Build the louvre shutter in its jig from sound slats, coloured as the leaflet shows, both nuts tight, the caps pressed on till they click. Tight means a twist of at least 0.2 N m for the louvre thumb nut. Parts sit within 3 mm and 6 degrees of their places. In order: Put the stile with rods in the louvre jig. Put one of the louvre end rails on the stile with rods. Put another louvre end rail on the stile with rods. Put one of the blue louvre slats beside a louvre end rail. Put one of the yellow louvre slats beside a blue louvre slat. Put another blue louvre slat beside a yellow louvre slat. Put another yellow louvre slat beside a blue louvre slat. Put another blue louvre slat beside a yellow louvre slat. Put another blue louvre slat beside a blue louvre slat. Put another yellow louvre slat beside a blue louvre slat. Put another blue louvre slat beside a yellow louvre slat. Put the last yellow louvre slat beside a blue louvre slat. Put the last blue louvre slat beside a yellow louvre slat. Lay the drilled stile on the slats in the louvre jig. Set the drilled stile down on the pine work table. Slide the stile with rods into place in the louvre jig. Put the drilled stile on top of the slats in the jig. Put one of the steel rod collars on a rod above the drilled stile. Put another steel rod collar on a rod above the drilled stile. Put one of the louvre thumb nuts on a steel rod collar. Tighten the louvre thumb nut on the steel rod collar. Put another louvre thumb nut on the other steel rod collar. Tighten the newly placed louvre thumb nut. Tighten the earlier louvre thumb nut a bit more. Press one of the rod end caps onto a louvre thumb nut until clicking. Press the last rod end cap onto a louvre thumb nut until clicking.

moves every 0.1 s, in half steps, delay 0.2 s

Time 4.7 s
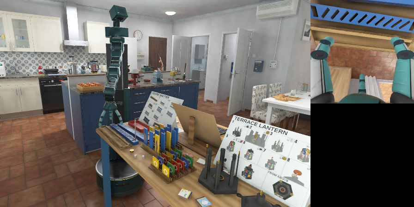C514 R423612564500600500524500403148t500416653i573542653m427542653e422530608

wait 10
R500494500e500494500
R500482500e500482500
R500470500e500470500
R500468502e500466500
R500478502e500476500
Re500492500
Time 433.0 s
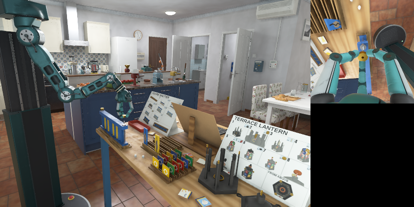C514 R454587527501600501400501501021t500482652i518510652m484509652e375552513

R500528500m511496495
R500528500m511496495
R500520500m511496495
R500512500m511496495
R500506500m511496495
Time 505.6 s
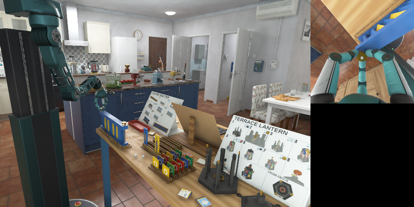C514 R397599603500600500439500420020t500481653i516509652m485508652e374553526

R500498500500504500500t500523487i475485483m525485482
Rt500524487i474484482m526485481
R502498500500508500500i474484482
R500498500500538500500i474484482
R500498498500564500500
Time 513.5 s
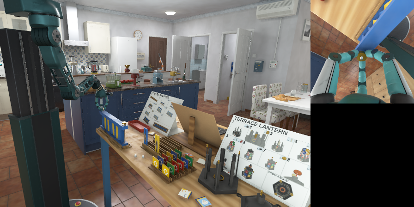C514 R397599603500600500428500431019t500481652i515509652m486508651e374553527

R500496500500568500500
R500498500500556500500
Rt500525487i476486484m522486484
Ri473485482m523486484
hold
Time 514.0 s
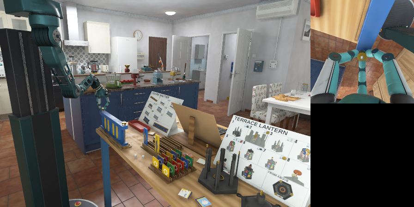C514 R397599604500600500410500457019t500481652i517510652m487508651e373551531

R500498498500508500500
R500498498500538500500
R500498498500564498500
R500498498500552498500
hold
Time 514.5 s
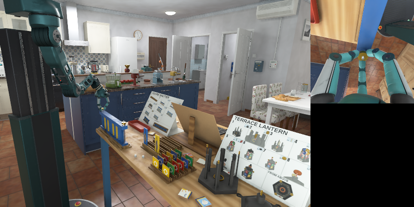C514 R397599603500600500402500479019t500484651i519511653m486508651e373549534

Rt500519489
hold
R498500502500502500500t500514493i478488487m521489488
R498500502t500505498i492496497m507496497
Rt500499500i501500500m499500500
Rt500499500
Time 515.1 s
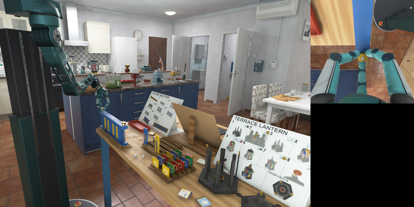C514 R397599603500600500401500489020t500484651i516510653m483510652e373548536

Rt500499500i501501500m499501500
R498500500t500499500i501501500m498501500
R498498500t500495499i505503499m495503500
R498490500t500489500i508505499m493504500
R498480500t500489500i507504500
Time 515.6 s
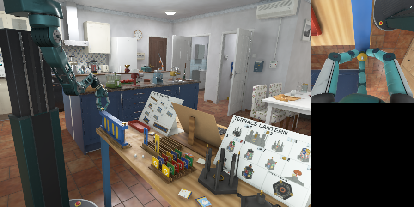C514 R397599603500600500401500489028t500479652i520511653m480511652e373548536

R500466498t500494501i504502500
R500458498
R500462500t500501500
R502474498t500501500
R509486489500502500500
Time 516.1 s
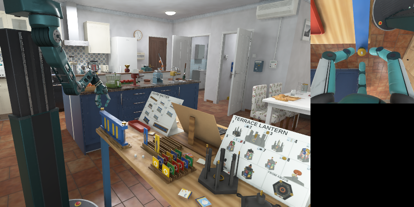C514 R397590603500600500401500489043t500470652i526515652m475515652e373547537

R519496476500506500500
R534500454498510502500
R550500434498514502500
R560500419500518500500
R565500411500520498500
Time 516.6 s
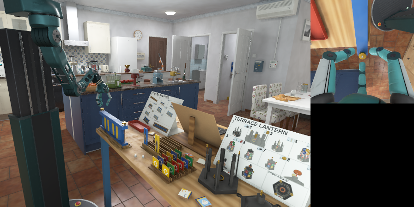C514 R404589594500600500400500496043t500470652i526515652m475515652e375550531

R567502409500520500500
R567502409498520500500
R567500411498520500500
R567500411498520500500
R567500409500520500500
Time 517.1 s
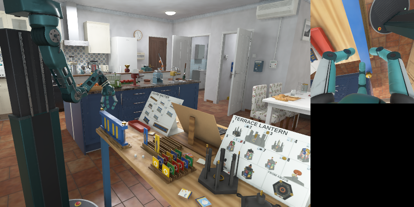C514 R421589571500600500401500514043t500470652i526515652m475515652e380556517

R567500409500520498500
R567500411498520498500
R567500411498520500500
R567500411498520500500
R567500411498520498500
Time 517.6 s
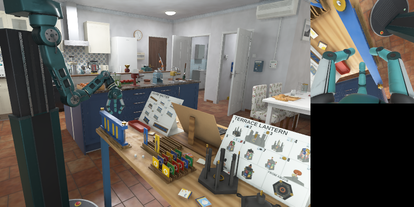C514 R439589547499600501405499532043t500470652i526515652m475515652e383558507

R567500411498520498500
R567500409498520498500
R567500409500520500500
R567500411500518500500
R567498411498518498500
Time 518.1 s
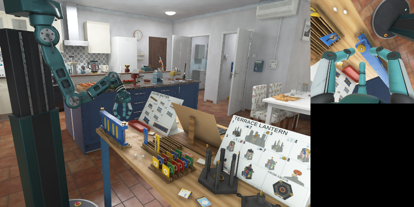C514 R456589524499600501413499549043t500470652i526515652m475515652e389558502

R567502413498520498500t500502500i498499500m502499500
R562518417498520498500t500505500i496498500m504498500
R555542428498516500500
R534572454498510500500t500505500i496498500m504498500
R515596480t500504500i496498500m504498500
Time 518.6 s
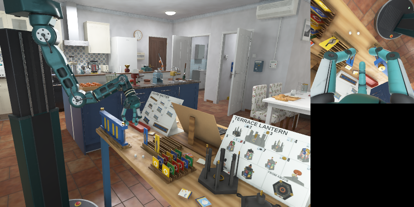C514 R473593501499600500422499563036t500474652i523513652m477513652e399555498

R502612496t500502499i497498499m503498499
R500612502t500509497i488493495m512493495
R498606504t500502499i498499499m503499499
R498596504t500507497i492495496m509495496
R500570504t500496502i505503503m495503503
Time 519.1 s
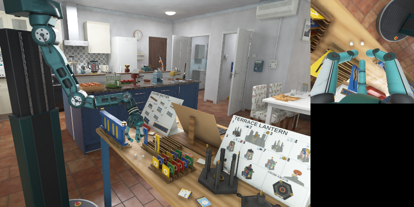C514 R475620498499600500423499564017t500482650i514508650m486508650e398555497

R500544502
R500520502500500498500
hold
hold
R498500500
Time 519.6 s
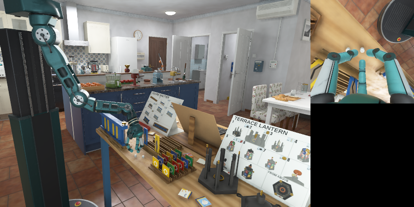C514 R475630499500600500423500564026t500479652i519511652m482510653e400554497

hold
hold
R500502500
hold
hold
hold
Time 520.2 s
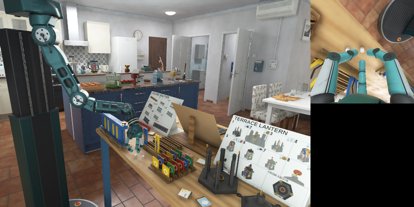C514 R475631499500600500423500564026t500479652i519511652m482511653e399555497

R500508500
R500518500
R500530500
R502536500
R502532500
R500522500
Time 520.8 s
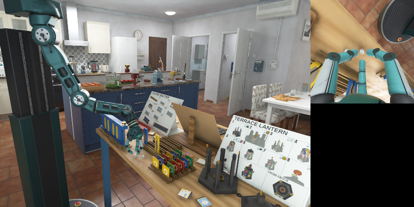C514 R475635499500600500423500564026t500479652i519511652m482511653e402553498

R498512500
hold
hold
Rt500503500i498499500m502499500
Rt500505500i496498500m504498500
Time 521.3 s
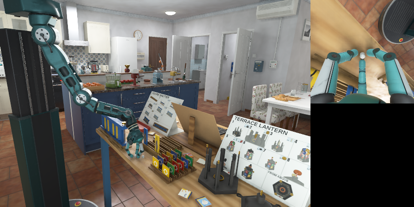C514 R475639499500600500423500564026t500479652i519511652m482510652e404553498

hold
Rt500505500i496498500m504498500
Rt500505500i496498500m504498500
Rt500505500i496498500m504498500
Rt500505500i496498500m504498500
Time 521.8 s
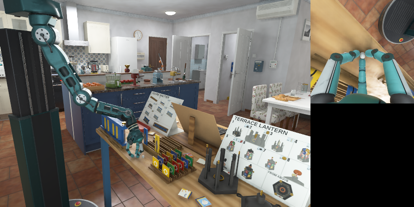C514 R475639499500600500423500564015t500485652i514508652m486508652e404553498

Rt500501500i499500500m501500500
Rt500503498i496497497m504497497
Rt500506496i491495495m509495495
R498504500t500508496i489494494m511494494
R498496500t500508496
R498486500
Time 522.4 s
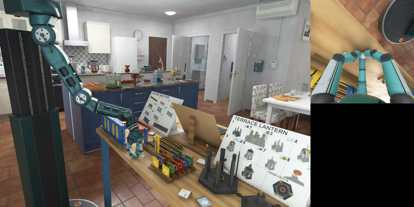C514 R476639499500600500423500564010t500488652i512507652m489507652e404553498

R500468500
R500458500
R498460500
R498470500
R500484500
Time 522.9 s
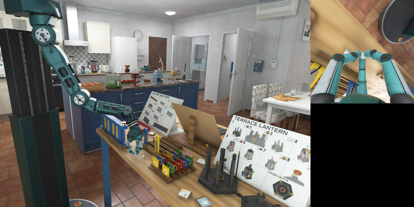C514 R475633499500600500423500564009t500488652i512507652m489506652e400554498

hold
hold
hold
R500486500
R500468500
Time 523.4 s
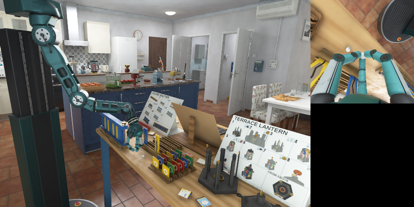C514 R475630499500600500423500564009t500488652i512507652m489506652e399555497

R500442500500502500500
R500418500500504500500
R500398500
R498392500500502502500
R498388504500504502500
